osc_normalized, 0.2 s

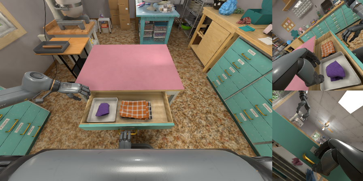R 223 75 46, 71 2 -70, 70 3 71, 26, tips 17 25 123, 25 68 125, 6 68 125, -15 68 121. L 418 332 207, 3 -13 -99, -28 95 -14, 36, tips 17 -21 124, 26 -73 124, 6 -73 124, -15 -73 121. Base. Head 0 54. Camera 122 1 697, 58 0 -81, 0 -100 0

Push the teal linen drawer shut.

[-0.001, 0.001, -0.022, 0.001, -0.002, -0.006, 0.45, 0.000, 0.000, 0.000, 0.000, 0.000, 0.000, 0.000, 0.000, 0.000, 0.000, 0.000, 0.000, 0.000, 0.000, 0.000, 0.000, 0.000, 0.000, 0.25, 0.000, 0.000, 0.000, 0.000, 0.000, 0.000, 0.000, 0.000, 0.000, 0.000, 0.000, 0.000, 0.000, 0.000, 0.000, 0.000, 0.000]
